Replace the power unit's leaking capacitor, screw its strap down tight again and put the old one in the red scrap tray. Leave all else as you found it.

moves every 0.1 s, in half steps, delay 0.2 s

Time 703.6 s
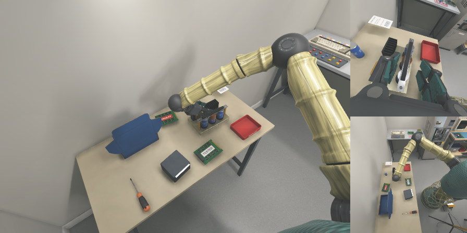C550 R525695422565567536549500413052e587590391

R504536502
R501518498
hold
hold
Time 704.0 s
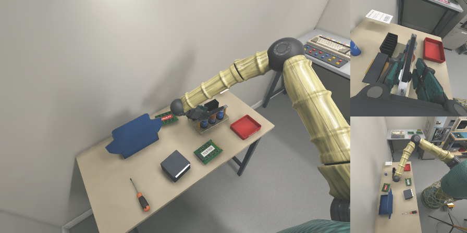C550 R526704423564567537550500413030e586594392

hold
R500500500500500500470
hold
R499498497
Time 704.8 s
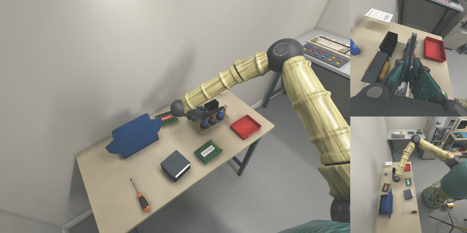C550 R526705423564567538550500413013e586595392

R502486501497500507500
hold
R499498497
hold
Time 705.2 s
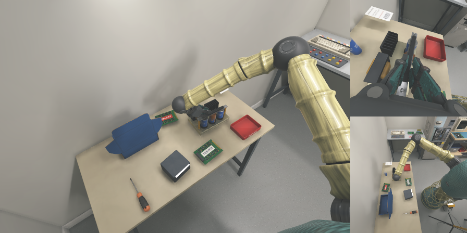C550 R527703424561571535550500413013e591593393

hold
hold
R500496500500500500500
R500494500499500502500
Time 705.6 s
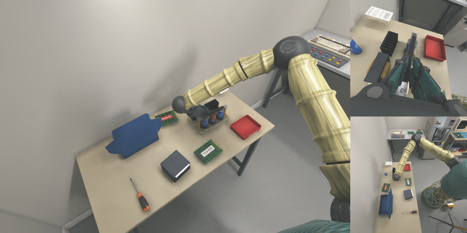C550 R527703424561571535550500413013e591593393

R501494498
R503496495500498500500
R505498489500494500500
R509498485500488500500
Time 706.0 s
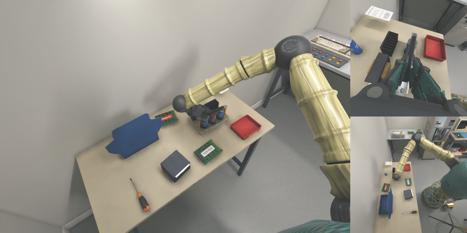C550 R527702424560572535550500414013e592593393

R516498474500480500500
R523496469500472500500
R529498465498468499500
R534498465498466499500
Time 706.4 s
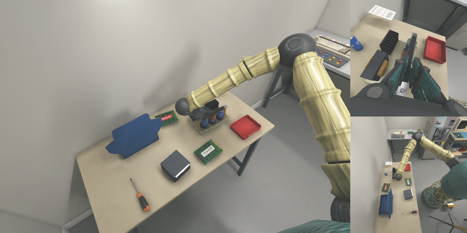C550 R529702420556572541559501419013e595591392

R537500468500466500500
R538500471501466498500
R541500473501466498500e563494496
R540500475501466498500
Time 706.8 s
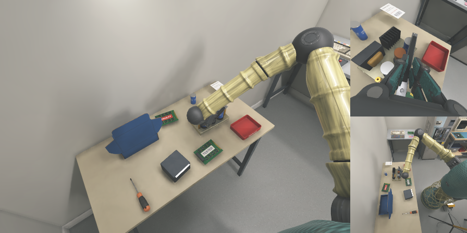C550 R536702413543572554578501438013e606586391

R541502477503468499500
R537504482503472499500
R528506487503478497500
R518506491503486497500
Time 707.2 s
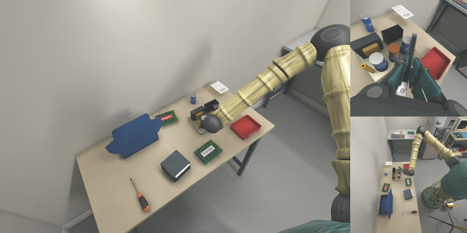C550 R545702408528571565592501460013e620585390

R507506494505494498500
R502506496505498498500
R499504497
R499502497503500499500
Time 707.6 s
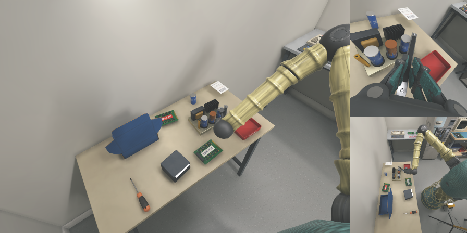C550 R550704405520569570596500472013e625585390

hold
hold
R500498500500500500538
hold
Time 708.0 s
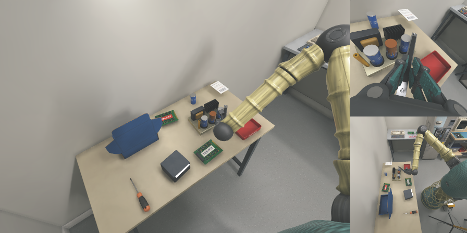C550 R550705405521567571596500472013e623586390

hold
hold
hold
hold
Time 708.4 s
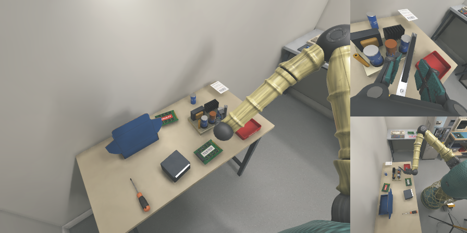C550 R550705405521567571596500472051e624585390

R497496501
R493474510500510500500
R487456523500522500500
R482466534500530500500
R479486541500534500500
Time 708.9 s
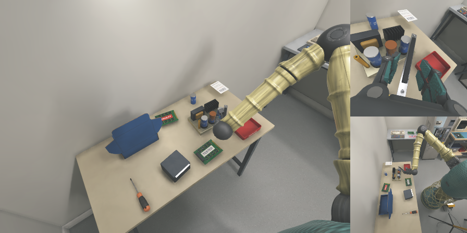C550 R549702406523567570595500469051e623584390

R477498540500534500500
R480502539500536500500
R481500535500536500500
R480498533500534500500
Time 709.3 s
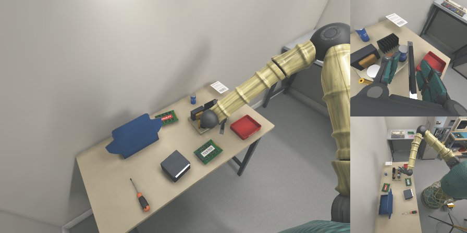C550 R545698415539567563585500447051e616584390

R479498536500534500500
R480504539501536498500
R479518536501534498500
R481530531500530500500
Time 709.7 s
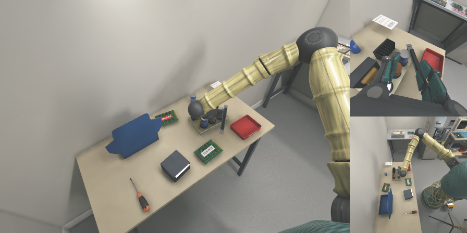C550 R541698423555567550567500426051e606587392

R490524517500518500500
hold
R501498498502500501500
hold
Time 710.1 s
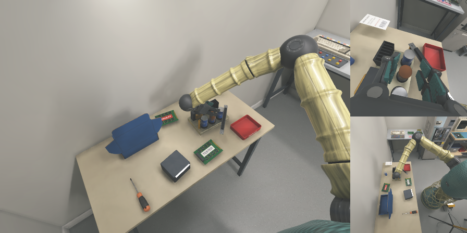C550 R537703430565567537550499413051e597594393

R500502500
R506520505
R516536508
R516542508
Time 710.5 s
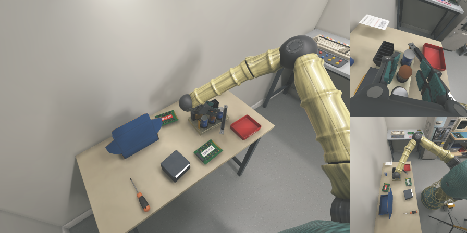C550 R537703430564567537550500413051e597594393

R511540505
R504536502
R499530497
R499516497
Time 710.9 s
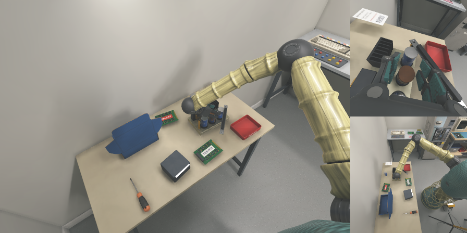C550 R540712431565567537550500413051e596598395

hold
hold
hold
hold
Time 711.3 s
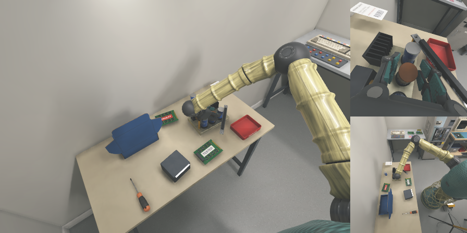C550 R541716431564567537550500413051e595600395

R498500499500500500460
R498500499500500500460
R500498500500500500460
R501498498500500500461
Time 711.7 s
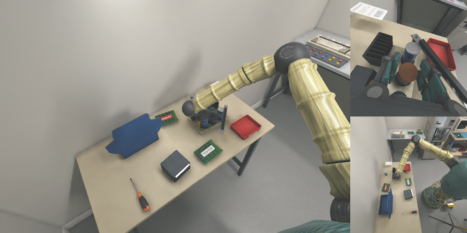C550 R540716431564567537550500413045e595600395

R501492498
R498456499
R499418497
R502400496e536452488
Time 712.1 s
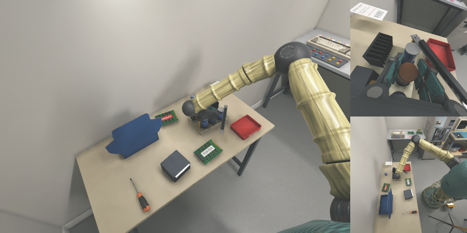C550 R541714431564567537550500413038e595600395

R506400496500498500500
R528420493500494500500
R554440488501488498500
R579466482501484498500
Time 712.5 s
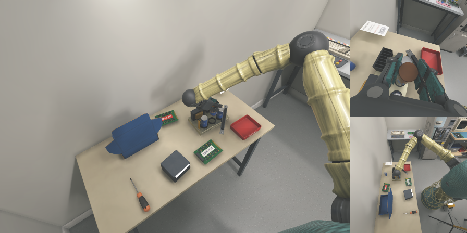C550 R541694431563568538551500414038e603590393

R590488478500482500500
R592500477500480500500
R592500477501480498500
R595498476501478498500
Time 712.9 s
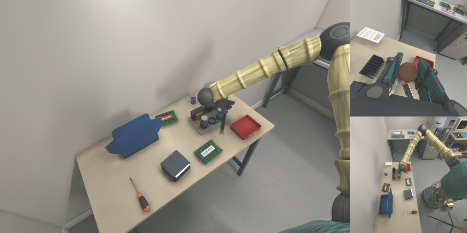C550 R559688427558567546562501422038e623583389

R592502477501478498500
R590514478500478500500
R583532479500480500500
R563558483501482498500
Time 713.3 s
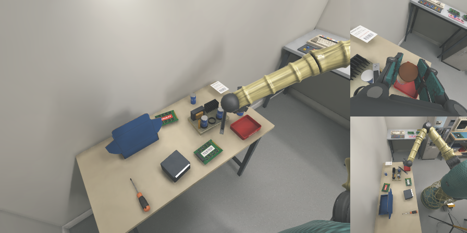C550 R579689421549567556575501434038e649585384

R540578490501484498500
R518584495501488498500
R504578495500492500500
R499546497
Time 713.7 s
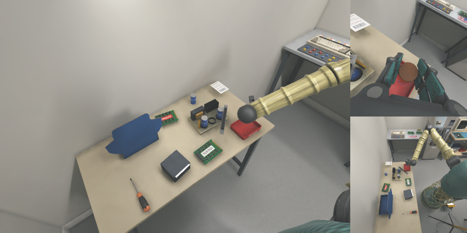C550 R592703419541567562583500444038e666594381

R499514497
R499498497
hold
hold
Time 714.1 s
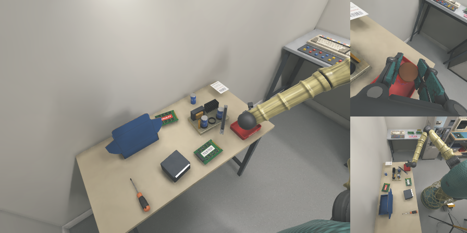C550 R592712418540567563584501446038e663598383

hold
R498498499
hold
hold
R498498499
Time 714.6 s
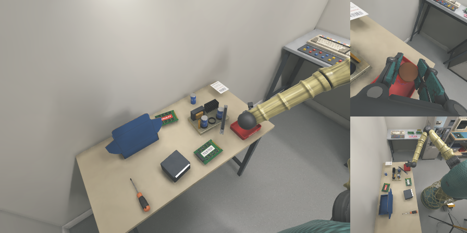C550 R592711418540567563584501446038e663598383

hold
hold
R499530497
R499560497
R497556501
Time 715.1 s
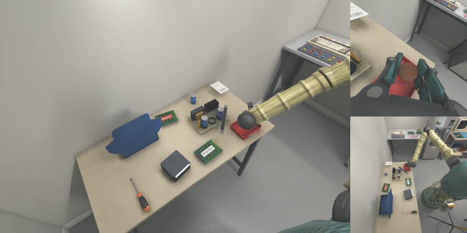C550 R592712418540567563584501446038e663598383

R498534499
R500512496
hold
R500500500
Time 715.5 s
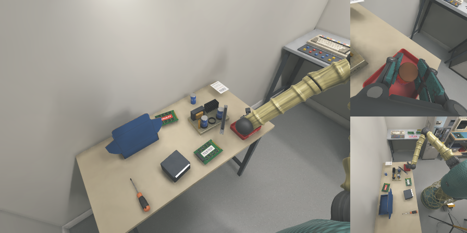C550 R592722418540567563584500446038e657602387

hold
R500500500500500500523
hold
hold
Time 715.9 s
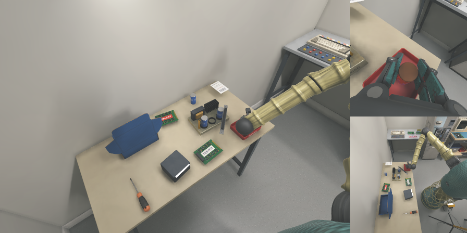C550 R592722418540567563584500446038e657602387

hold
R500492500
R500454500
R498412499
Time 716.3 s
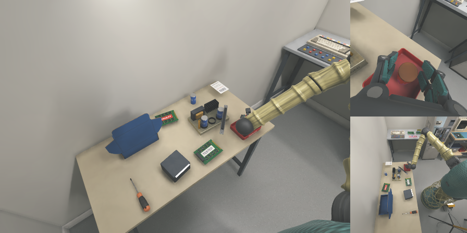C550 R592722418540567563584500446062e657602387

R489396504
R473404516500498500500
R447434537
R426464554501498498500
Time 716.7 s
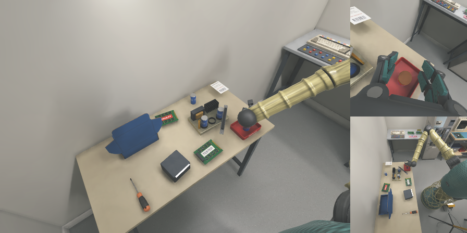C550 R590705419539567563585501447062e665597382

R414484562501498498500
R412494561500496500500
R414498562500496500500
R414500562500494500500
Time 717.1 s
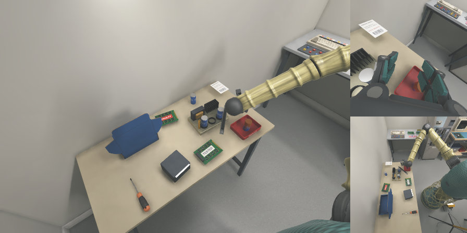C550 R574698431539567563585500448062e652589385

R414500562
R414500562501494503500
R414498562
R416498562500494500500
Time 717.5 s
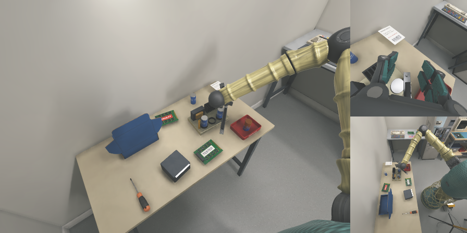C550 R556698445537567564587499450062e632588390

R414500562500494500500
R414500562
R414500562502496501500
R416500562500494500500
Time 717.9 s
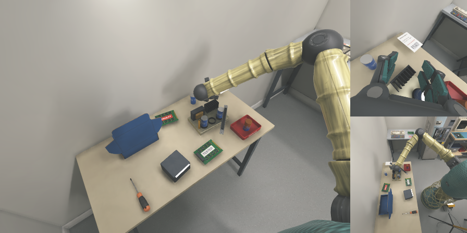C550 R537698459535567565588499453062e614590393

R416506562
R422518559501496503500
R443548542
R469572523502496501500
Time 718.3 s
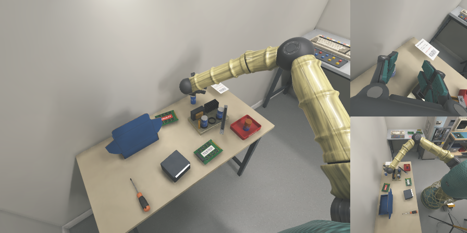C550 R519699473534567566589499455062e595595394

R490554511
hold
R503498499
hold
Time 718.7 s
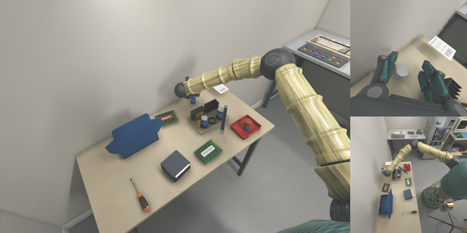C550 R512710478532567566590500456062e585605395

hold
hold
R502500501
R503498499
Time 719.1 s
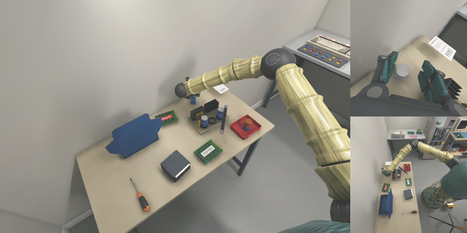C550 R513710478532567567590500457062e585605395

hold
hold
hold
R498520514
R497540530
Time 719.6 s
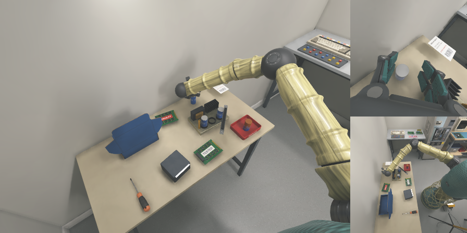C550 R513710478532567567590500457062e585605395

R498548523
R499542511
R500536500
R499532497
